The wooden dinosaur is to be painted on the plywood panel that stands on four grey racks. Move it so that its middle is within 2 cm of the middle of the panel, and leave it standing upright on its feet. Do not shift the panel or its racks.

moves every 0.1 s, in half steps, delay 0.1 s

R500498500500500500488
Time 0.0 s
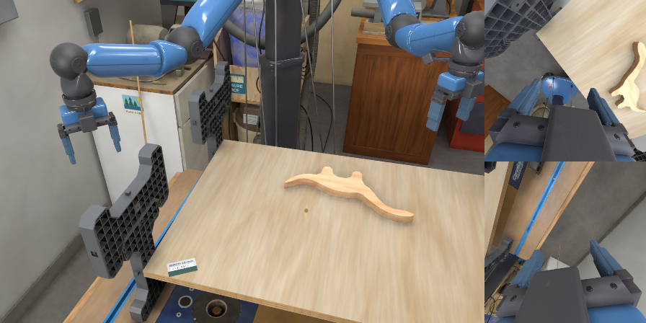C535 R409637451500600500411500455094e460592511 L624632471500600500411500455094e615598546

R504486490498498500500
R513464473498496500500
R524442457496492500500
R533426445494490498500
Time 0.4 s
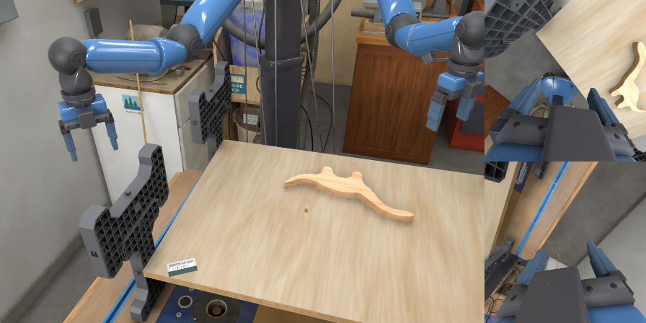C535 R412630446500600498412499452082e461589508 L624632470500600500411500455094e615598546

R539420440494488498500
R547418438494486500500
R555422440492486500500
R561426443492486500500
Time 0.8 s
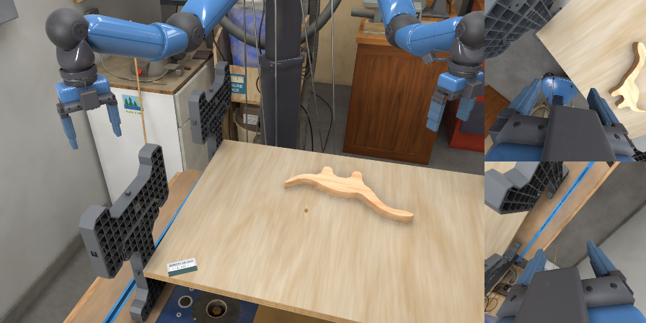C535 R422613432501600493417497444082e463579500 L624632470500600500411500455094e615598546

R569436443492486500500 L500498502
R579448444492486500500
R588464448492484502500
R596478452492484502500
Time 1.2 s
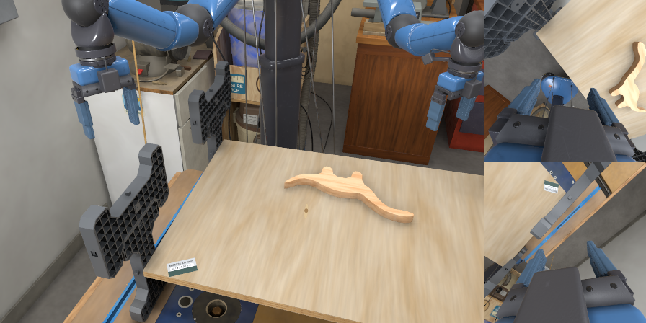C535 R439601420502599488424493435082e471574493 L624632471500600500411500455094e615598546

R602498459494484502500
R604514469494486504500
R603528479494486504500
R601536489496486502500
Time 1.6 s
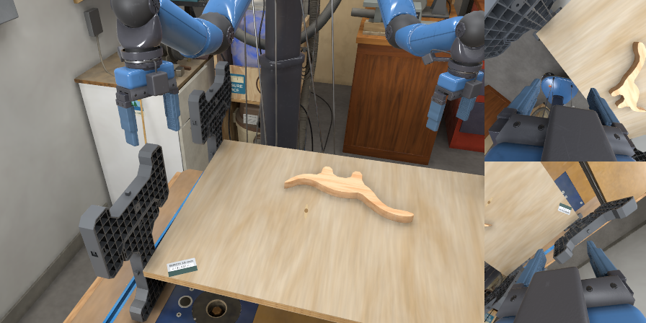C535 R461603413501599483432488427082e484581491 L624632470500600500411500455094e615598546

R600542499498488502500
R598546506498488502500
R595550514498488500500
R595552520500490500500
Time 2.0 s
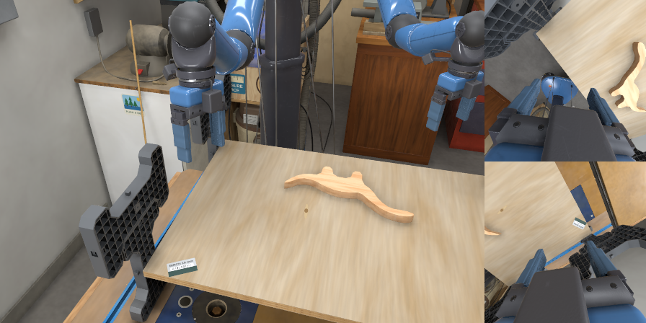C535 R483614414501598481440486421082e496593494 L624632470500600500411500455094e615598546

R593552526502490502500
R593552530502488502500
R593550534504488500500
R590550538504490500500
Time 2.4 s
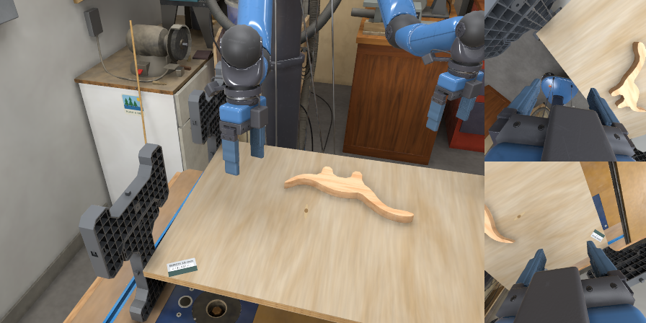C535 R504625420501599483447486416082e506603501 L624632470500600500411500455094e615598546

R588550542504490500500
R590548544506488500500
R590546546508488500500
R590546548508490500500
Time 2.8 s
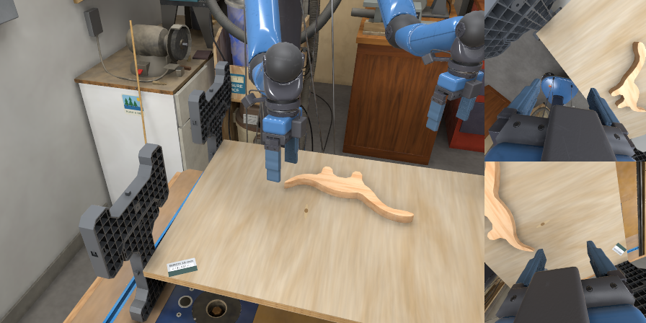C535 R523636429502599487454489412082e515611509 L624632471500600500411500455094e615598546

R588546550508490500500
R588544550506488500500
R588542552506488500500
R586542556508488500500
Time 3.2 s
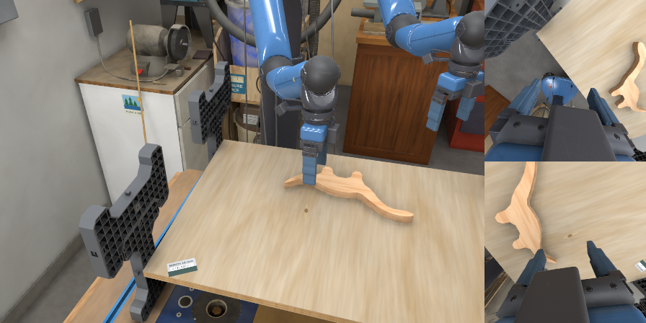C535 R543646441502600492462493408082e523616517 L624632470500600500411500455094e615598546

R578538554508490500500
R566532547508492502500
R548524538506494502500
R531516525504494500500
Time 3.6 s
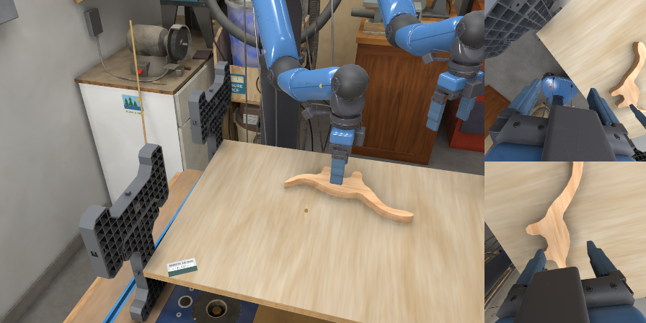C535 R558653451500600498468498405082e529619523 L624632471500600500411500455094e615598546

R515508513
hold
R500500502
hold
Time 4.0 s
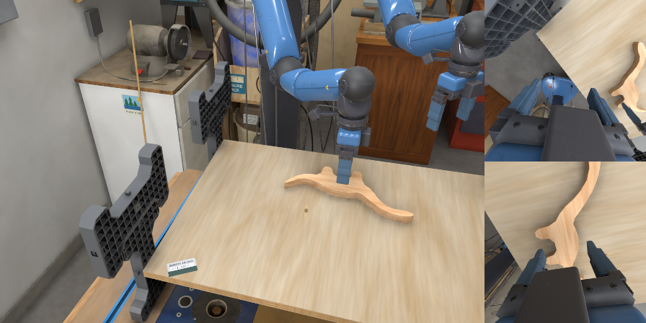C535 R560654452501600498469499405082e529619524 L624632471500600500411500455094e615598546

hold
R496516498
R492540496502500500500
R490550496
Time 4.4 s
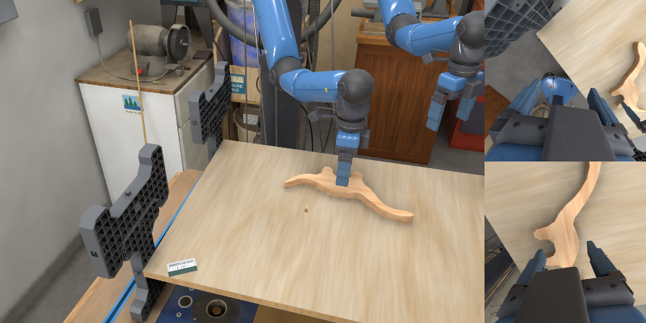C535 R559659452501600499469499405082e529620524 L624632471500600500411500455094e615598546

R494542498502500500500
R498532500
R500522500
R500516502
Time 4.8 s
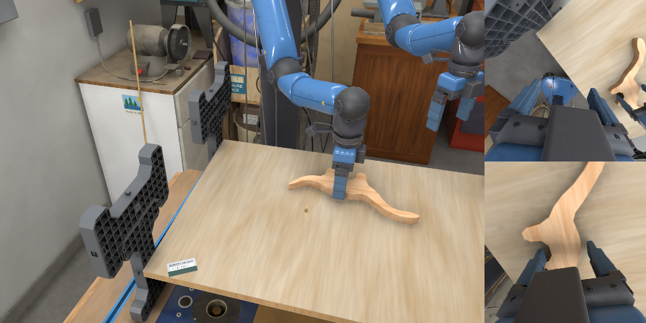C535 R558666452501600500469501405082e528620524 L624632470500600500411500455094e615598546

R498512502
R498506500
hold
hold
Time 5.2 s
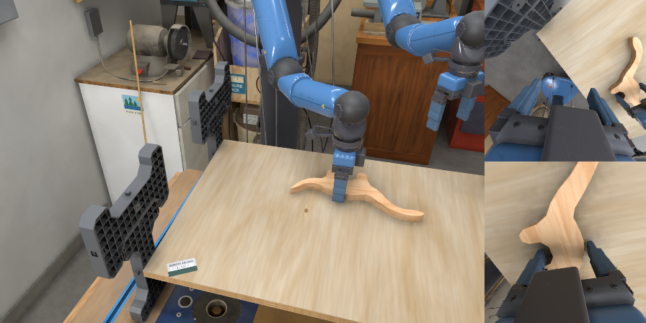C535 R558668452500600500469500405082e528620525 L624632471500600500411500455094e615598546

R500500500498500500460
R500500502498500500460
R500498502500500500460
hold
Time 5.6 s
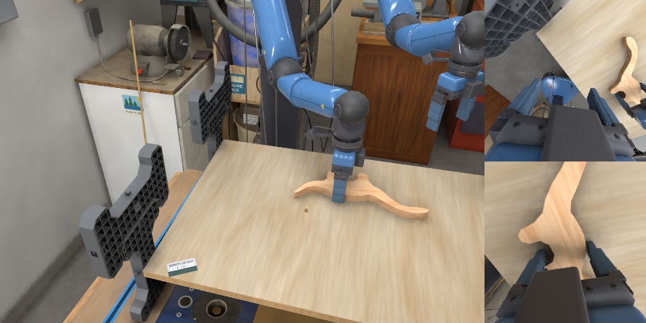C535 R558668452500600500469500405081e528621525 L624632471500600500411500455094e615598546

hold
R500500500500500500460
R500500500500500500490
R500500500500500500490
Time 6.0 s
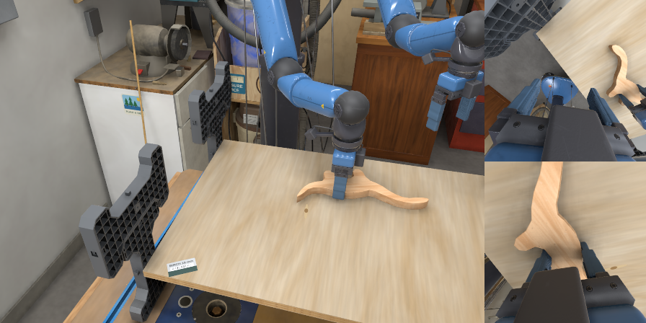C535 R558668452500600500469500405058e528620525 L624632471500600500411500455094e615598546

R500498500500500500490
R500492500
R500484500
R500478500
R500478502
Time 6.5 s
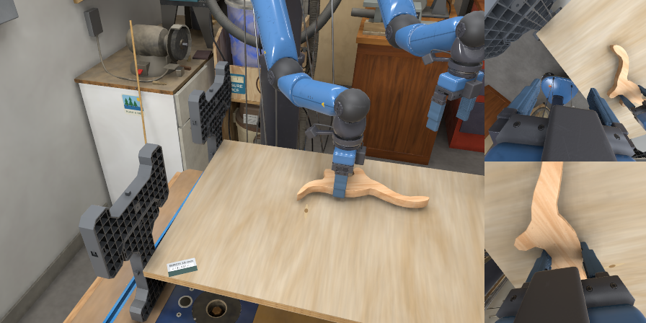C535 R558665452500600500469500405058e528620525 L624632470500600500411500455094e615598546

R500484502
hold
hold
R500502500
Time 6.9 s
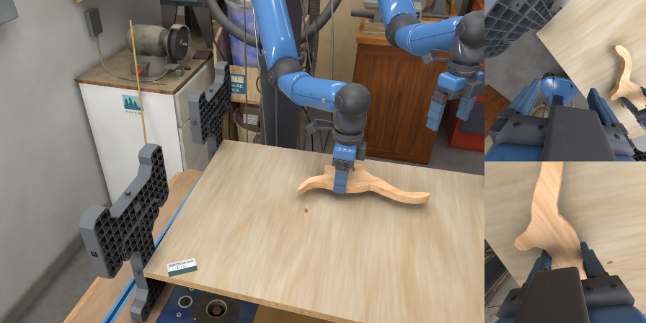C535 R558663452500600500469500405058e528620524 L624632471500600500411500455094e615598546

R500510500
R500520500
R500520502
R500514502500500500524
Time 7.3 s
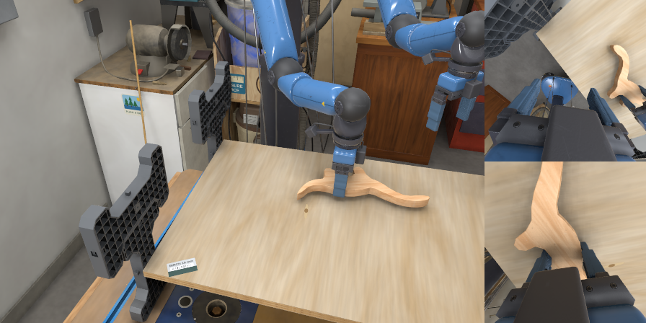C535 R558667452500600500469500405058e528620525 L624632470500600500411500455094e615598546

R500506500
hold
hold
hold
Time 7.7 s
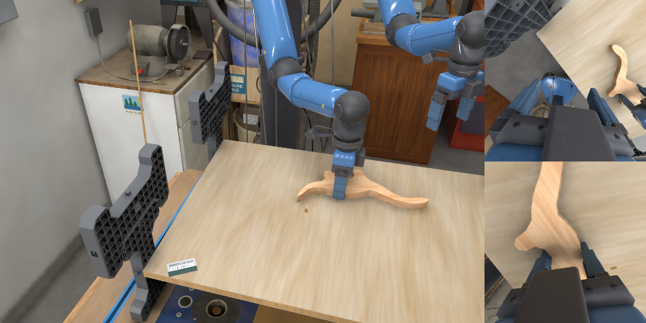C535 R558668452500600500469500405069e528620525 L624632471500600500411500455094e615598546

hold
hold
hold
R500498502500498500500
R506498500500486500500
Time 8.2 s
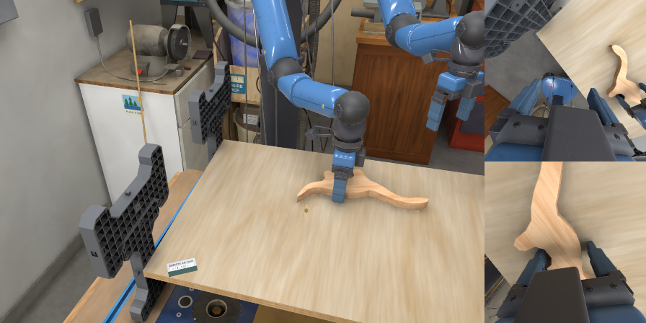C535 R558668452500600500469500405082e528620525 L624632471500600500411500455094e615598546

R512498497500474500500
R516498495500468500500
R518498495500466500500
R516500495500468500500
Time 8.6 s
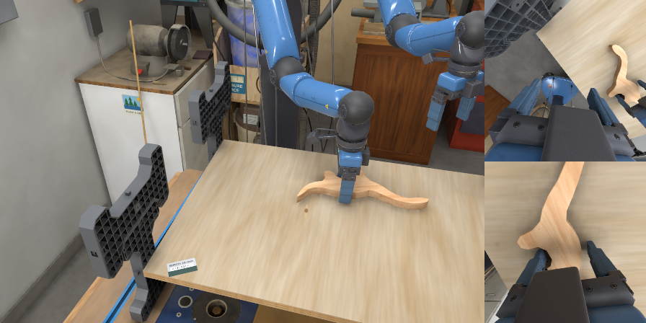C535 R561667451500600500491500400082e530619523 L624632471500600500411500455094e615598546

R514502497500472500500
R508500498500484500500
hold
hold
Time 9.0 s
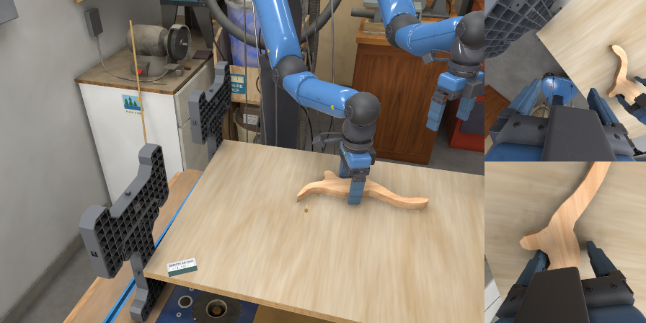C535 R563668450500600500505500400082e531618522 L624632471500600500411500455094e615598546

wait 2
R500500500500500500460
R500500500500500500460
R500500502498500500460
hold
R500500500500500500460
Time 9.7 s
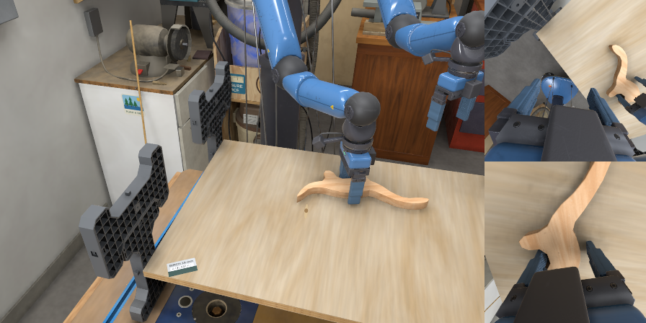C535 R563668450500600500504500400065e531619523 L624632470500600500411500455094e615598546

R500498500500500500460
R500496500500500500490
R500492500500500500490
R500484500500500500490
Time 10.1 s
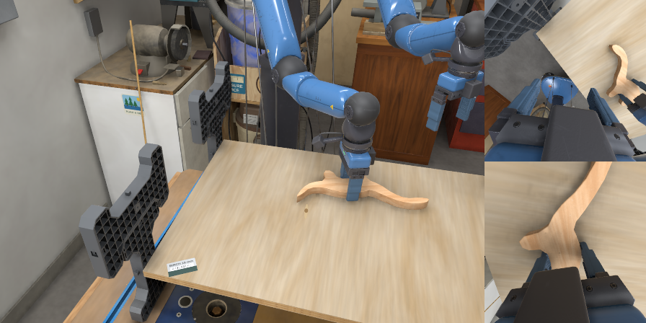C535 R563668450500600500504500400058e531618523 L624632470500600500411500455094e615598546

R500478500
R500476500
R500484502
hold
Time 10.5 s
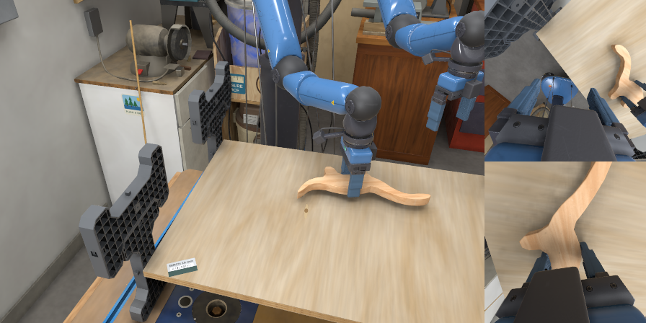C535 R563664450500600500504500400058e531618522 L624632471500600500411500455094e615598546

hold
hold
R496486494490502500500
R493472486478504499500
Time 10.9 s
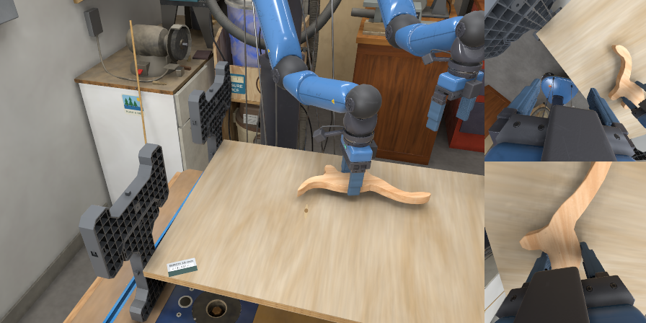C535 R563662449500600497504497400058e531619523 L624632470500600500411500455094e615598546

R489468483470506499500
R487472481466508500500
R487474479462508500500
R487476479462508500500
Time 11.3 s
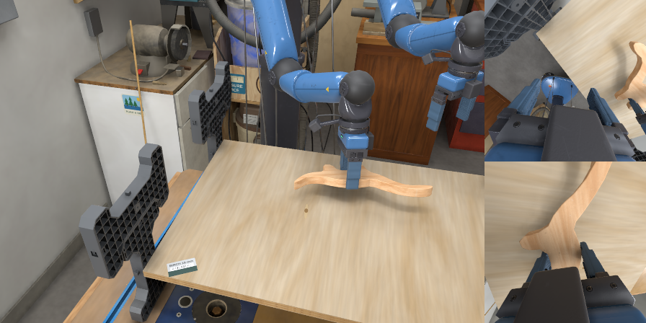C535 R560656445500596472499472404058e528623531 L624632471500600500411500455094e615598546

R487480479464508502500
R487482479464508502500
R487482479464508502500
R485482479464508502500
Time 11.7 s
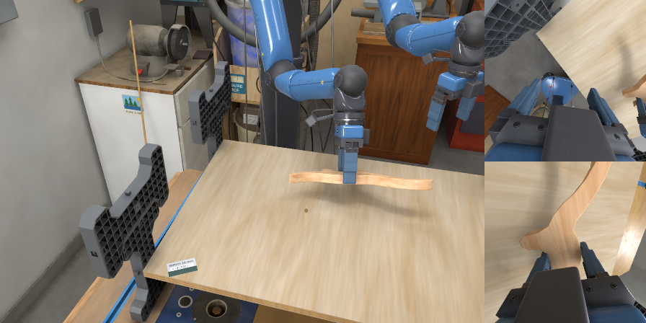C535 R558652440496585447494447415058e525627539 L624632470500600500411500455094e615598546

R485484481462508504500
R485484481462508504500
R487484483464508504500
R487486483464508504500
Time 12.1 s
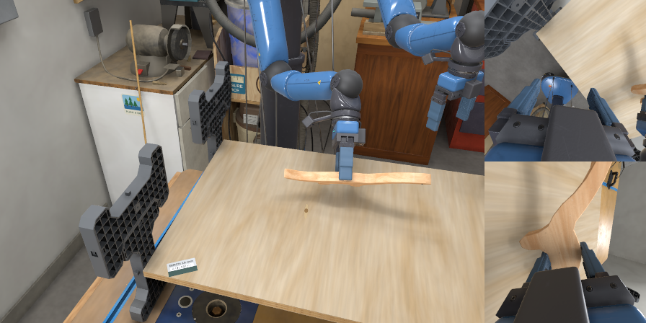C535 R554649436489567426491426434058e523630547 L624632471500600500411500455094e615598546

R485488483464508506500
R485490483464508506500
R485494483464508506500
R483496483464508506500
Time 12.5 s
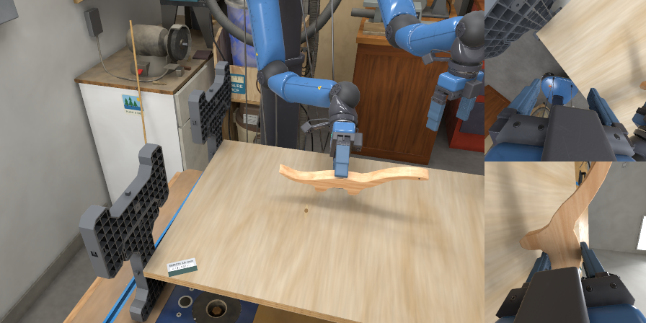C535 R551647432482544412491410457058e521632552 L624632471500600500411500455094e615598546

R483498485464508508500
R485500487465508510500
R487504487465508510500
R487506487466508508500
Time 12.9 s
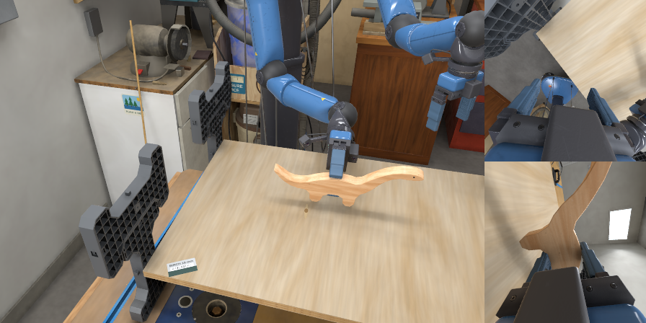C535 R547647429474518405496402483058e520632552 L624632471500600500411500455094e615598546

R488506491472506507500
R492508494478504505500
R496510498488502503500
R498512500496502502500
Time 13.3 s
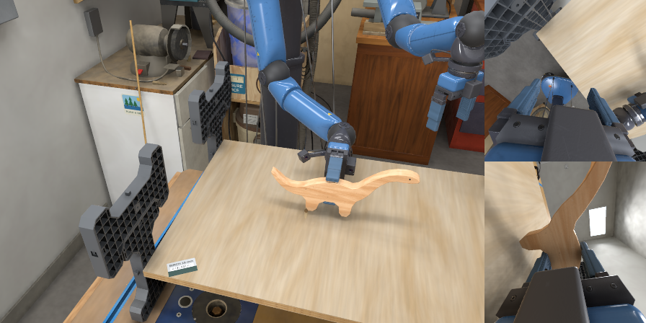C535 R546650427471500404500400500058e522631549 L624632470500600500411500455094e615598546

R498510502
R500508502
R500508500
R500506500
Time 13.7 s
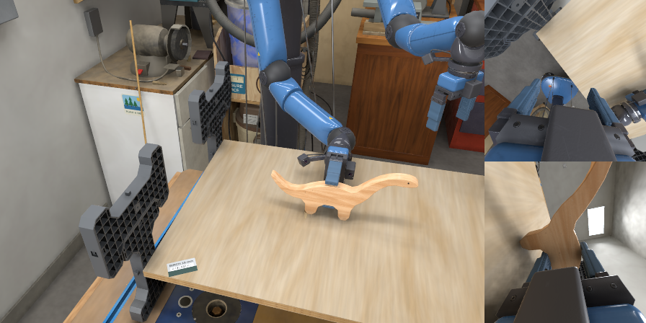C535 R546652427470500405500400500058e523631549 L624632471500600500411500455094e615598546

hold
hold
R498502500500500498518
hold
hold
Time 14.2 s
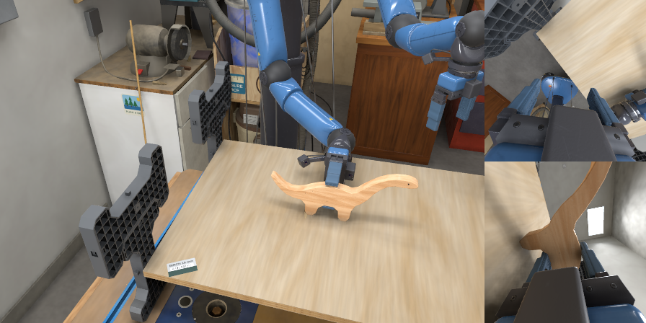C535 R546652427470500405500400500059e523631548 L624632471500600500411500455094e615598546

R500502500
hold
hold
R502498510
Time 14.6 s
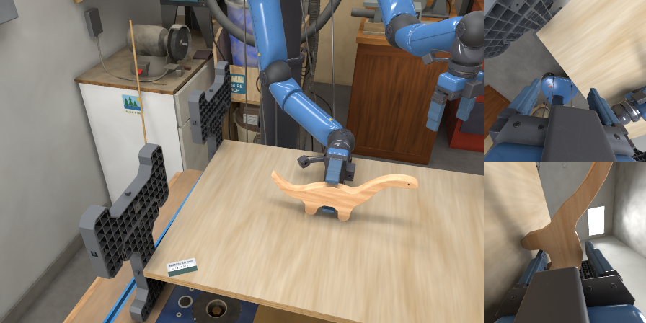C535 R546653427470500405500400500076e523631548 L624632470500600500411500455094e615598546

R507498526
R512500543
R516498553
R519484561500500500518
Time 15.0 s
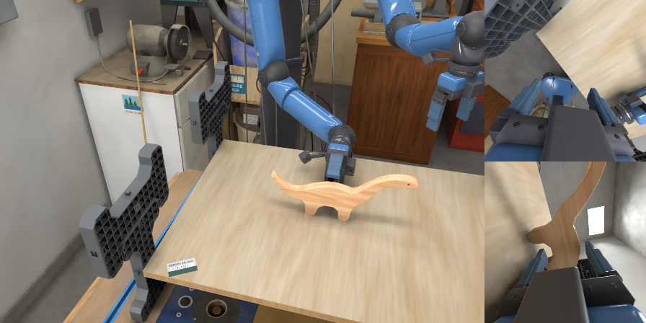C535 R548652435470500405500400500076e521632554 L624632471500600500411500455094e615598546

R521468567
R519450561
R512432545
R507426526
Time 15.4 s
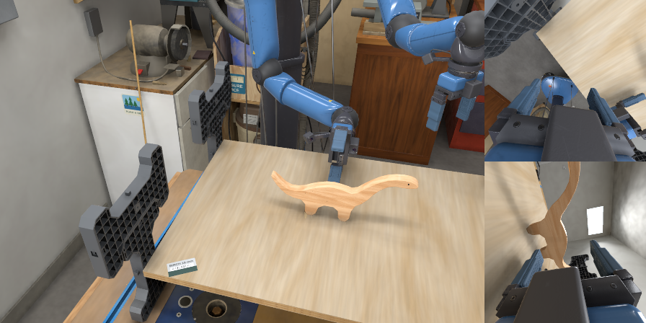C535 R552642448470501405499400499094e516633563 L624632471500600500411500455094e615598546

R504436510
R502456502
R500480500
hold
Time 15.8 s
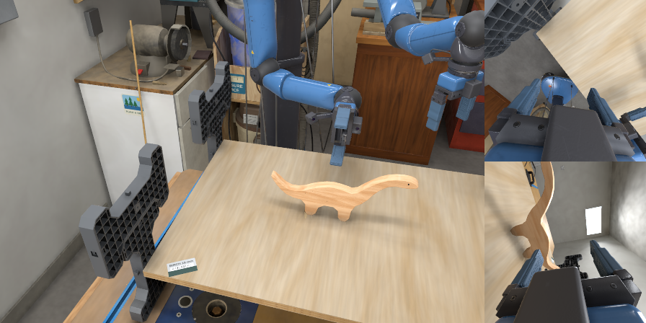C535 R553632449470501405500400499094e515634563 L624632470500600500411500455094e615598546

hold
hold
hold
hold
